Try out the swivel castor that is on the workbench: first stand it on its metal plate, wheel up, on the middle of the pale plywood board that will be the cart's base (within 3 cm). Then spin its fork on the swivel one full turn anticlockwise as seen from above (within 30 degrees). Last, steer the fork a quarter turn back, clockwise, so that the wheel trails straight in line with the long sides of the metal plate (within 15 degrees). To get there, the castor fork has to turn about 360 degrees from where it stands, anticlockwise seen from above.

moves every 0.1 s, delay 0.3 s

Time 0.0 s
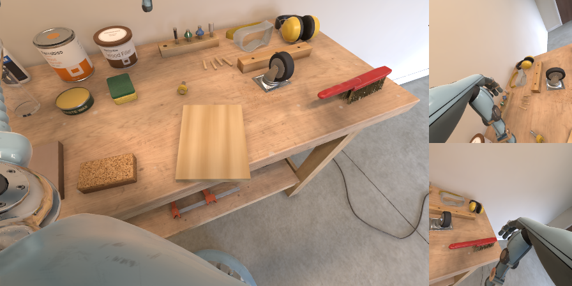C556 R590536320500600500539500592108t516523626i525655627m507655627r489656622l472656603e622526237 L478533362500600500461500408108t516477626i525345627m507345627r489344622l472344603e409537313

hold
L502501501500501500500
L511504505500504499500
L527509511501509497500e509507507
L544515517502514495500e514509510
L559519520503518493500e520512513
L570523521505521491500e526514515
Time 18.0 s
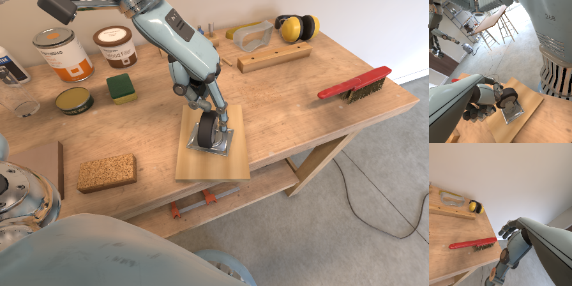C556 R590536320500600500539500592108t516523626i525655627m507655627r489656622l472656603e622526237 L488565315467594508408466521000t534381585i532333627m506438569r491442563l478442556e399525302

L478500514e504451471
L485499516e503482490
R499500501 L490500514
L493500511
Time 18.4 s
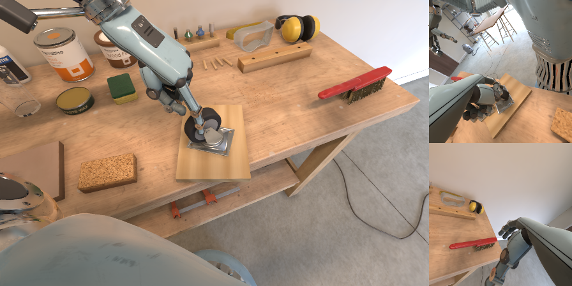C556 R590535320500600500539500592108t516523626i525655627m507655627r489656622l472656603e622526237 L476566317467594508408466521000t534381585i532333627m506438569r491442563l478442556e395503285

L497500505
hold
L500500500
hold
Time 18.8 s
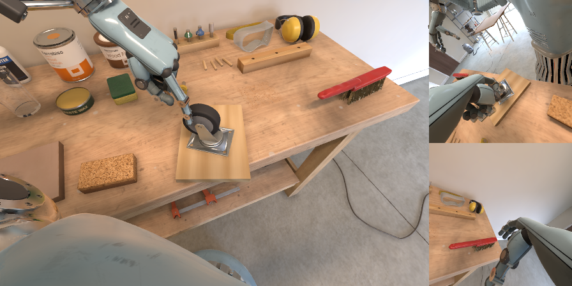C556 R590536320500600500539500592108t516523626i525655627m507655627r489656622l472656603e622526237 L472566322467594508408466521000t534381585i532333627m506438569r491442563l478442556e395505286

R501500500
hold
L500499499
L501493498
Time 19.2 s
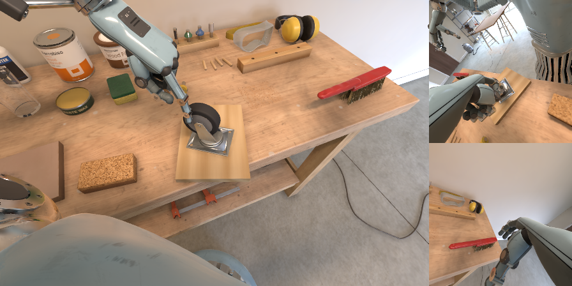C556 R590536320500600500539500592108t516523626i525655627m507655627r489656622l472656603e622526237 L472566322467594508408466521000t534381585i532333627m506438569r491442563l478442556e395505286

L501485497
L500474495
L498464494
L491459497
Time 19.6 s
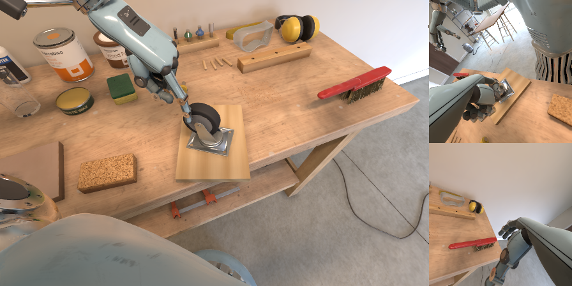C556 R590536320500600500539500592108t516523626i525655627m507655627r489656622l472656603e622526237 L472564322467594508408466521000t534381585i532333627m506438569r491442563l478442556e395504285

L483460501
L479462504
L479465504
L483473504
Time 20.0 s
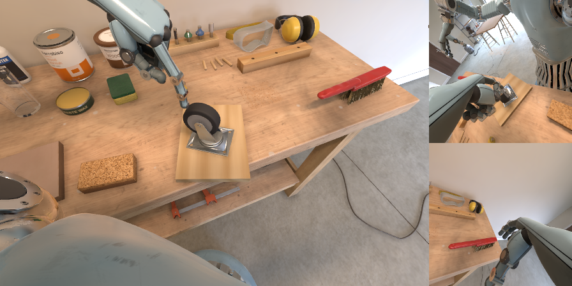C556 R590536320500600500539500592108t516523626i525655627m507655627r489656622l472656603e622526237 L470548321467594508408466521000t534381585i532333627m506438569r491442563l478442556e396496279

L487482503
L493491501e499505503
hold
hold
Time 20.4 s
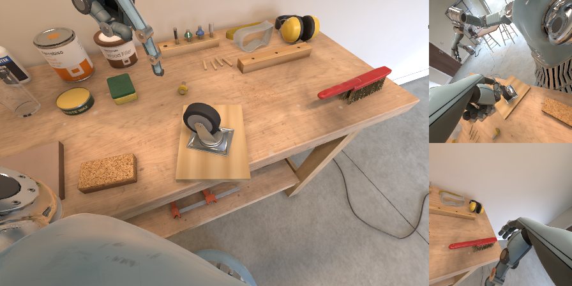C556 R590536320500600500539500592108t516523626i525655627m507655627r489656622l472656603e622526237 L462535322467594508408466521000t534381585i532333627m506438569r491442563l478442556e396494276

hold
hold
R499500500
hold
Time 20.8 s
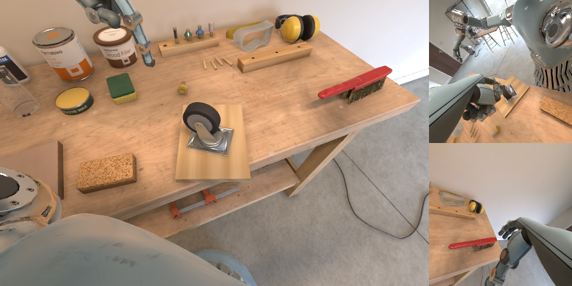C556 R590535320500600500539500592108t516523626i525655627m507655627r489656622l472656603e622526237 L461533322467594508408466521000t534381585i532333627m506438569r491442563l478442556e396495277

hold
hold
hold
hold
hold
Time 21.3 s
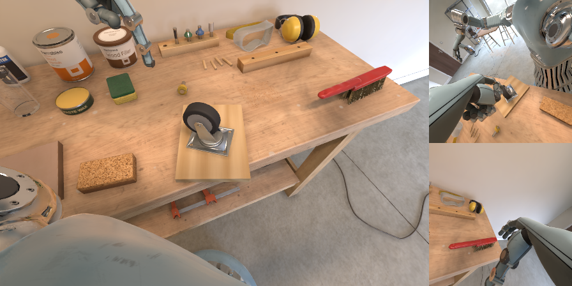C556 R590535320500600500539500592108t516523626i525655627m507655627r489656622l472656603e622526237 L461533322467594508408466521000t534381585i532333627m506438569r491442563l478442556e396495277

hold
hold
hold
hold
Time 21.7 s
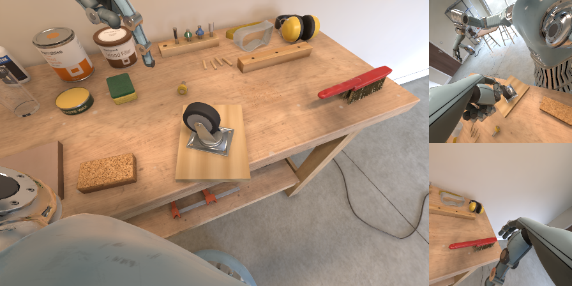C556 R590535320500600500539500592108t516523626i525655627m507655627r489656622l472656603e622526237 L461533322467594508408466521000t534381585i532333627m506438569r491442563l478442556e396495277

hold
hold
hold
hold
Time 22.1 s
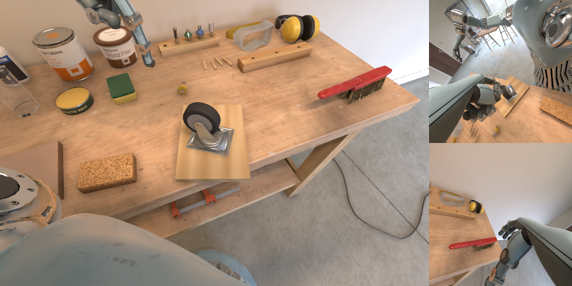C556 R590535320500600500539500592108t516523626i525655627m507655627r489656622l472656603e622526237 L461533322467594508408466521000t534381585i532333627m506438569r491442563l478442556e396495277

done
